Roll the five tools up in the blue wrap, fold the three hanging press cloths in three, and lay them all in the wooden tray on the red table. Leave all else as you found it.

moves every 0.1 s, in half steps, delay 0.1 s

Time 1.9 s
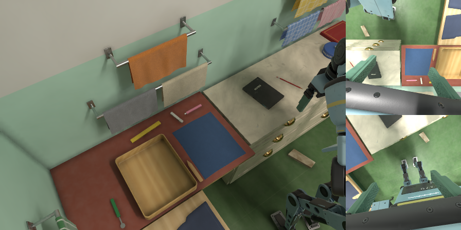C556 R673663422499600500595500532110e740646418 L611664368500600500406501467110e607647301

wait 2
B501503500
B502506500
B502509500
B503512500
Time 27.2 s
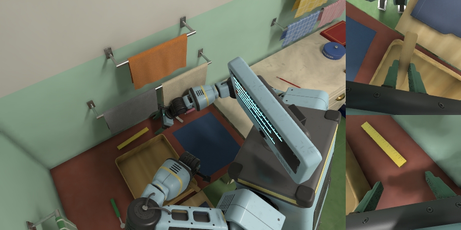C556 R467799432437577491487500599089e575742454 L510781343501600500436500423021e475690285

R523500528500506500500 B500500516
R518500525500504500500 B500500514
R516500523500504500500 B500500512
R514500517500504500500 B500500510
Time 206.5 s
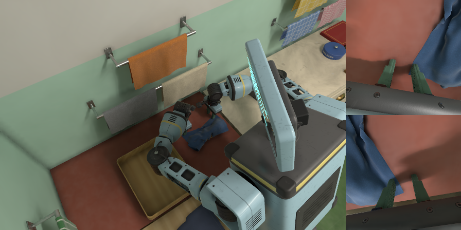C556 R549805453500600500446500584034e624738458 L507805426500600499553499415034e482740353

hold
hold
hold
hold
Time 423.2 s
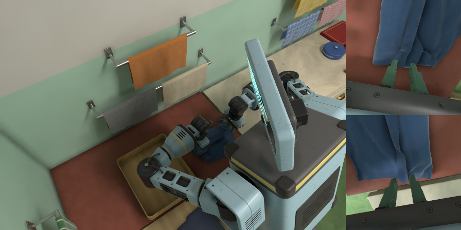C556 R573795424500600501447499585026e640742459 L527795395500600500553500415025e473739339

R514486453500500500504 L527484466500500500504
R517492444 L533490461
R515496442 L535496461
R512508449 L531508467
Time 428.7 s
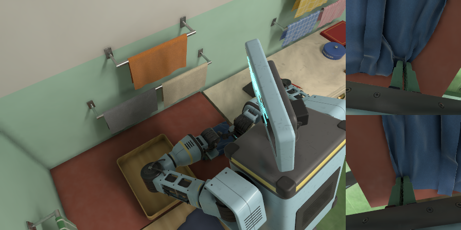C556 R578805404500600500447500585003e635751454 L538804385500600500553500415005e476746338

L498504500
hold
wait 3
R500498504 L502498496
R501490506 L505490492
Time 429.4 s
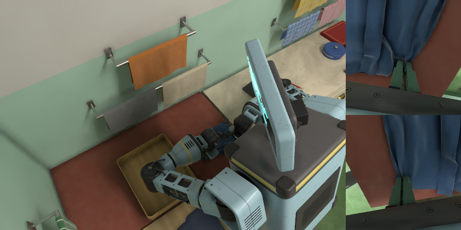C556 R578805404500600500447500585002e635751454 L538804385500600500553500415005e475746338

R501480508 L507482489
R501472510 L507474489498500500500
R499470510 L506472495
R497472512 L502472502
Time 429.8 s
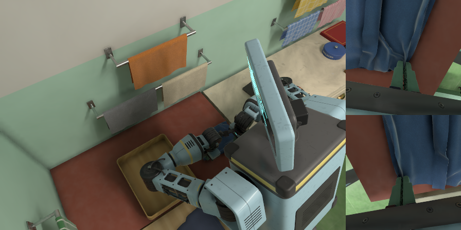C556 R578800406500600500447500585002e636749456 L539800383500600500553500415004e475745338

R497474514 L497472508
R495472516 L497472512
R494472519 L495472516
R494474521 L494472519
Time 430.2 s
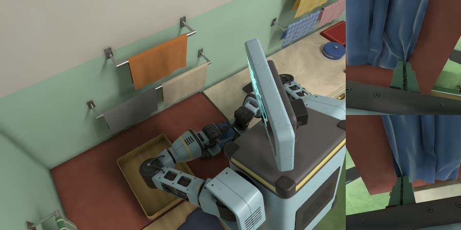C556 R577794409500600500447500585002e636746457 L539794385500600499553500415004e475742340

R494478521 L492476519
R492480521 L492478519
R490482521 L492482519500500498500
R490484523 L490484521
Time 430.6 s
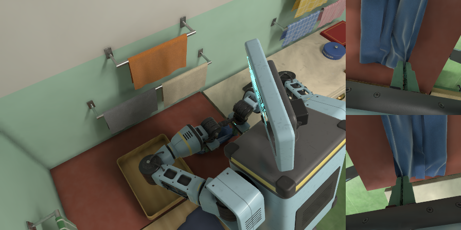C556 R575788415500600500447500585002e636741459 L537788390500600499553499415004e475738343

R488486525 L488486523
R488488525 L488486525
R488490525 L486488527
R486490525 L484490527
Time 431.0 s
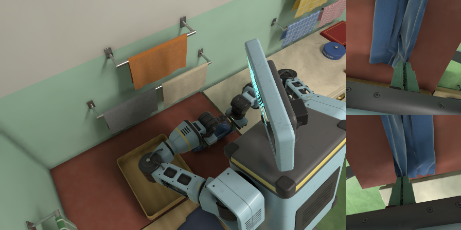C556 R573786419500600500447500585002e637739460 L534785394500600499553499415004e475737344

R488494521 L486494521
R491496515 L491496515
R497498506 L495498508
hold
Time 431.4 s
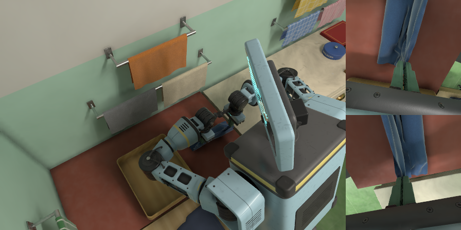C556 R570784423500600500447500585002e637738461 L532784399500600499553499415004e475735346

hold
hold
hold
R497500506 L496500504
R493500515 L491500513502500500500
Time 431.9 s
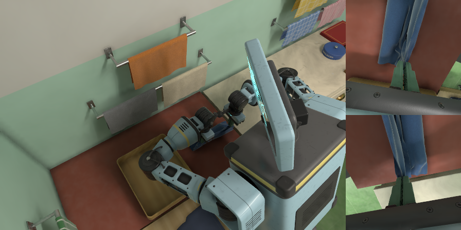C556 R570784424500600500447500585002e637737461 L531784399500600499553499415004e475735346

R488502521 L488500519
R486502523 L484500523
R486500523 L484498525
R486500523 L486500523502500502500
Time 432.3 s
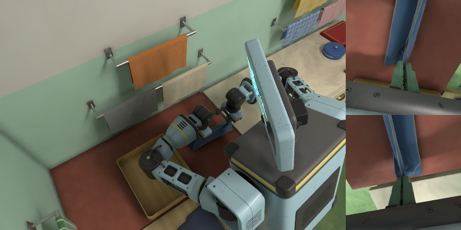C556 R568784428500600500447500585002e637737461 L529784403500600500553500415004e475734346

R486504523 L486502521
R488508523 L484506523
R488512521 L484510523
R488514521 L486514521
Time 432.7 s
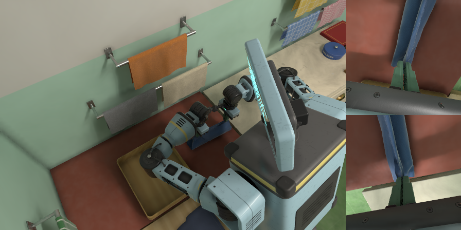C556 R565786433500600500447500585002e636737461 L525784409500600501553501415004e476734348

R488518519e496498500 L488518521
R487520517 L488520519
R489520517 L487522517
R489520517 L487522517
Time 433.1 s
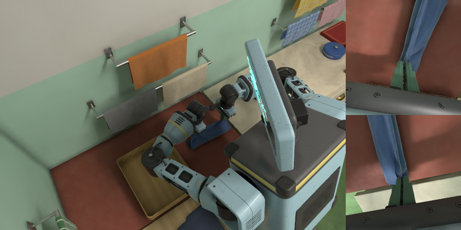C556 R562790437500600500447500585002e635737461 L523788413500600501553501415004e477735349

R489520517 L489522517500500500500
R491522515 L489522517
R493524513 L491524515
R495524510 L493526511
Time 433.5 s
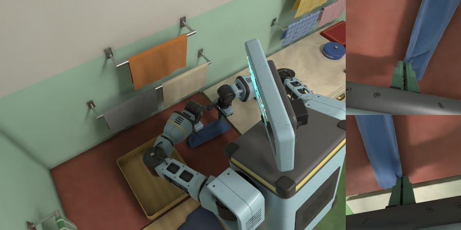C556 R560795441500600500447500585002e634739460 L520794417500600500553500415004e479737351

R497526506 L495528506
R496526504 L496528504
R498522502 L498522502
R500514500 L500516500
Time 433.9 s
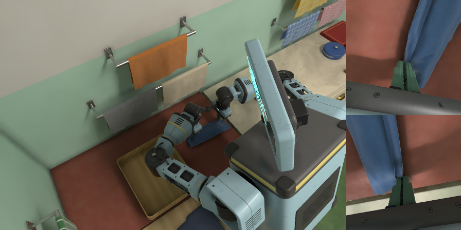C556 R559800442500600500447500585002e634741459 L519799418500600500553501415004e480739351

R500506500
hold
hold
L498502500
hold
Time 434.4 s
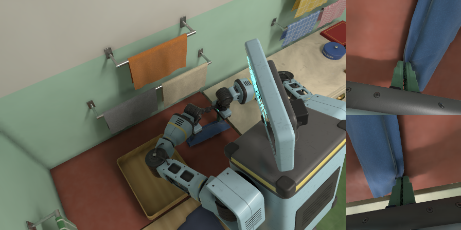C556 R559801442500600500447500585002e634742459 L519801418500600501553501415004e480740351

hold
hold
hold
hold
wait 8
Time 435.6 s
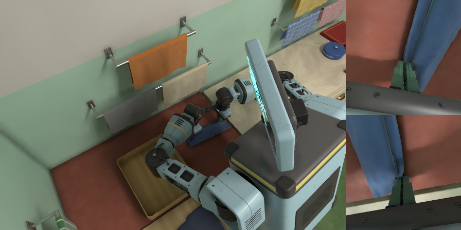C556 R559801442500600500447500585002e634742459 L519801418500600501553501415004e480740351

hold
hold
hold
hold
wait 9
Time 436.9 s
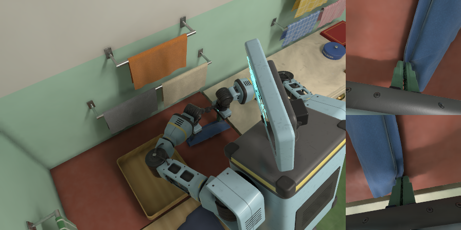C556 R559801442500600500447500585002e634742459 L519801418500600501553501415004e480740351

hold
R497504506500500500510 L496504504
R493506513500500500515 L493506511498500500513
R488504519 L489506517
R484500521500500500503 L486500523500500500506
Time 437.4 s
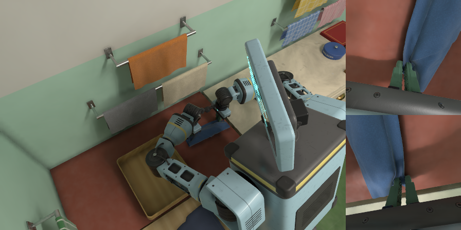C556 R558802444500600500447500585017e633742459 L518802420500600500553500415017e481740352

R484494525 L484492527
R484488527500500500503 L482486528502500500506
R492484519 L490482519
R499480508500500500503 L499480506502500498506
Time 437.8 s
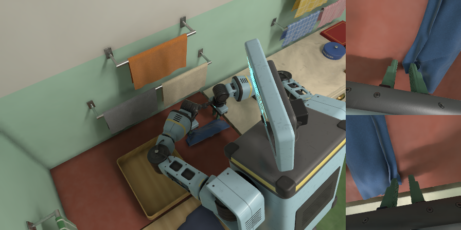C556 R555801449500600500447500585022e631741459 L515800425500600500553500415026e482739354

R504472502 L502474500502500496500
R506466497500500500503 L504468496503500494506
R510462495 L507462493505500492500
R512460495 L509460489505500492500
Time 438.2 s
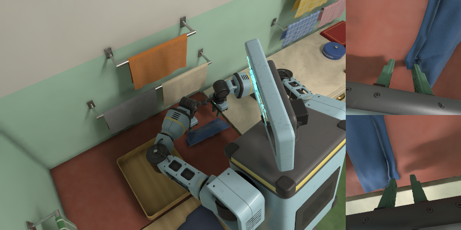C556 R555795450500600500447500585028e631738460 L515795426503600502553500415038e481736354

R509466493e509478507 L509466489503500494500
R507476493 L507476491504500496500
R504488498500500500500 L503488494502500496500
R502496498 L502498498500500498503
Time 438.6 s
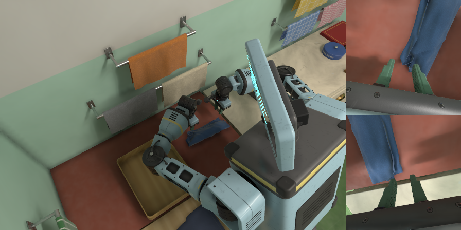C556 R557787449500600500447500585028e633734461 L517787424508600506553501415038e478734351

L500500500
hold
hold
hold
R500504496500500500503 L508506501502500496500
